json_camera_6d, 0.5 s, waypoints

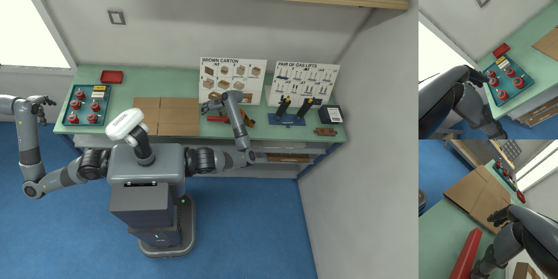R 18 -165 1437, -13 38 92, -99 -13 -8, 96, tips 17 -13 122, 29 106 123, 6 107 125, -18 107 121. L -768 -126 1082, -8 50 86, 5 87 -49, 96, tips 17 13 122, 29 -106 123, 6 -107 125, -18 -107 121. Base. Camera 2044, 8 -50 -86
{"right": {"position": [0.018, -0.165, 1.437], "rotation": [-0.088, 0.918, -0.388, -0.988, -0.130, -0.082], "gripper": 0.096, "thumb": [0.017, -0.013, 0.122], "index": [0.029, 0.106, 0.123], "middle": [0.006, 0.107, 0.125], "ring": [-0.018, 0.107, 0.121]}, "left": {"position": [-0.768, -0.126, 1.082], "rotation": [0.995, -0.009, 0.095, 0.055, 0.868, -0.493], "gripper": 0.096, "thumb": [0.017, 0.013, 0.122], "index": [0.029, -0.106, 0.123], "middle": [0.006, -0.107, 0.125], "ring": [-0.018, -0.107, 0.121]}, "base": [0.000, 0.000, 0.000]}

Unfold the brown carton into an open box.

{"right": {"position": [0.023, -0.139, 1.402], "rotation": [0.026, 0.877, -0.481, -0.968, -0.098, -0.232], "gripper": 0.096, "thumb": [0.017, -0.013, 0.122], "index": [0.029, 0.106, 0.124], "middle": [0.006, 0.107, 0.125], "ring": [-0.018, 0.107, 0.121]}, "left": {"position": [-0.765, -0.125, 1.085], "rotation": [0.997, 0.008, 0.082, 0.033, 0.870, -0.493], "gripper": 0.096, "thumb": [0.017, 0.013, 0.122], "index": [0.029, -0.106, 0.123], "middle": [0.006, -0.107, 0.125], "ring": [-0.018, -0.107, 0.121]}, "base": [0.000, 0.000, 0.000]}
